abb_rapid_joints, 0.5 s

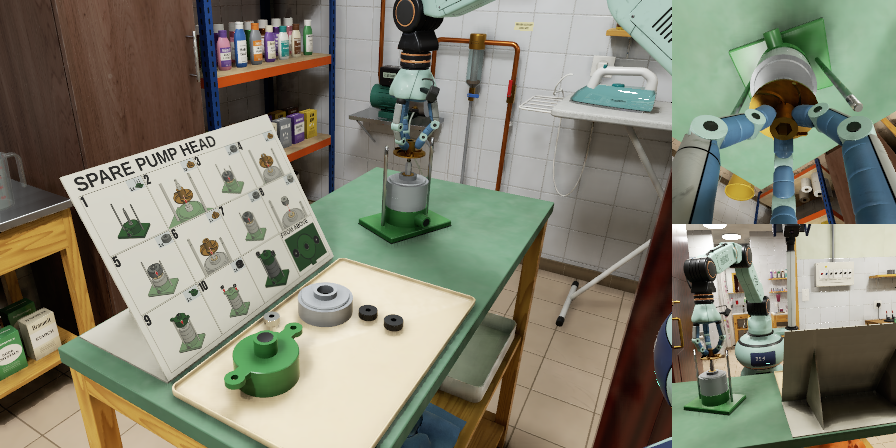R joints 19 37 66 3 68 -37, 567 -200 991, 0 0 -100, 96 28 0, 16, tips 0 -16 147, 14 8 147, -14 7 147. Torso joints 258. Base. Camera 147 805 1296, 46 -78 -42, -86 -51 1
MoveAbsJ [19.4,37.5,66.2,3.1,68.1,-36.7], vmax, fine, tool0;
g_MoveTo 16.1;
Set_thumb [0.0,-16.5,146.7];
Set_index [14.1,8.0,146.6];
Set_middle [-13.7,7.4,146.6];
Set_torso [258.5];
Set_base [0.0,0.0,0.0];

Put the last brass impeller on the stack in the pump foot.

MoveAbsJ [19.3,38.4,67.9,3.2,65.5,-37.3], vmax, fine, tool0;
g_MoveTo 1.2;
Set_thumb [0.0,-7.5,142.8];
Set_index [2.7,1.4,140.6];
Set_middle [-3.1,1.0,140.8];
Set_base [0.0,-0.2,0.0];
